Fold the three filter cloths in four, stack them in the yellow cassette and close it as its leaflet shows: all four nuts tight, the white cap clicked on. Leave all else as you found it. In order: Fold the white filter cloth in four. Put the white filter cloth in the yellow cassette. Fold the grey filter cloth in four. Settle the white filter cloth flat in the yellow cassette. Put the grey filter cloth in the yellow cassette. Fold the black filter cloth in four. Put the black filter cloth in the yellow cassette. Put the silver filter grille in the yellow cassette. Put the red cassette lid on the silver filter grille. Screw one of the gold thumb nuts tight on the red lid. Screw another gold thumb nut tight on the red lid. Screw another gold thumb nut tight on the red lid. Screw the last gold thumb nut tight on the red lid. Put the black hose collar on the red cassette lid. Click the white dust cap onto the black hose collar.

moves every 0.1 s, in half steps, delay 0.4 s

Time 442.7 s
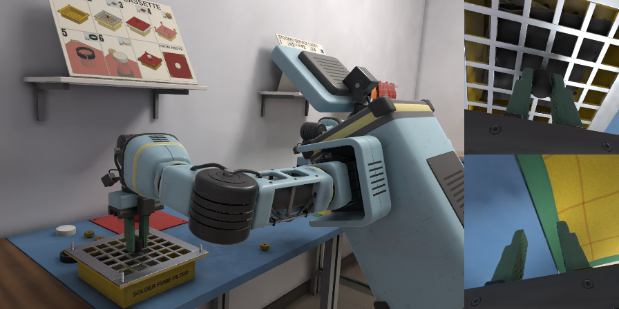C509 R573585587500600500573500568035e639537626 L451588451501600501568499573030e498544390

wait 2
L500488500
L500476500
L500466506
L498464513500500500504
L493472534
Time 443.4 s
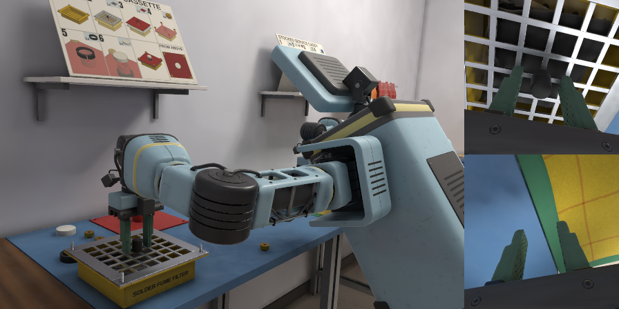C509 R573585587500600500573500568035e639537626 L450587451500600500568499573042e497544390

L489484556499500499503
L486496572499498499500
L486500577
L488500576
L488500576500500503504
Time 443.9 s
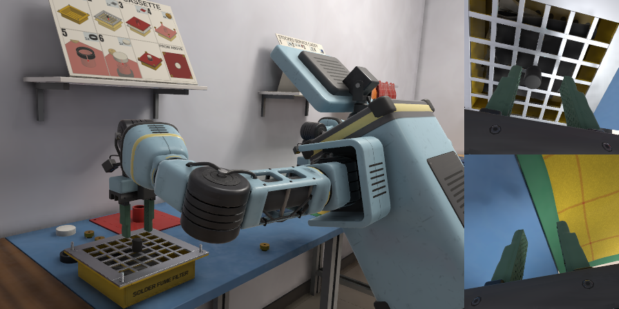C509 R573585586500600500573500568035e639537626 L449580458501600500568499573050e492545396

L486504577
L485506576e470504562
L485508576
L485506576
L485508576
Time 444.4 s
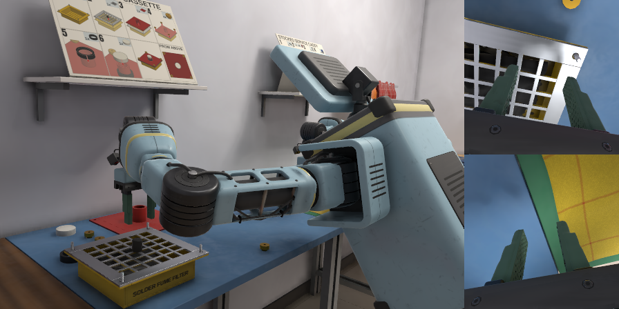C509 R573585587500600500573500568035e639537626 L446580479500600500568500574054e481549413

L483508577500498500503
L485508576
L485506576
L485506576
L485508576
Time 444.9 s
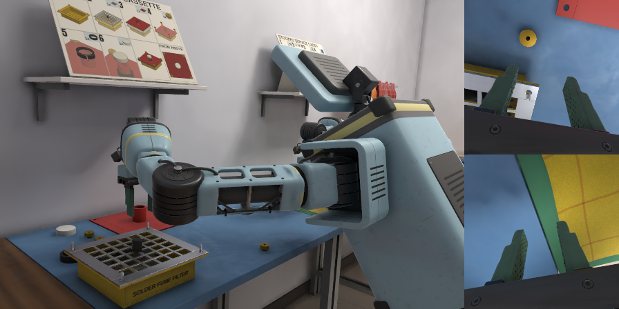C509 R573585587500600500573500568035e639537626 L442582499501600499567500574057e474550433

L485508576e499490574
L485508576501500501504
L484506574
L481508574
L475510574
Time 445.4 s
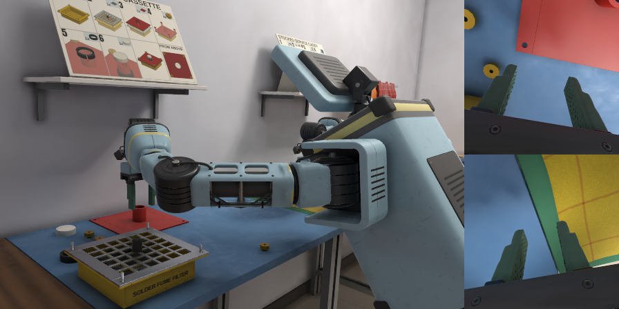C509 R573585587500600500573500568035e639537626 L438584520501600499567500574057e472550454

L471512569
L474512558
L479514546
L487516525
L495520510
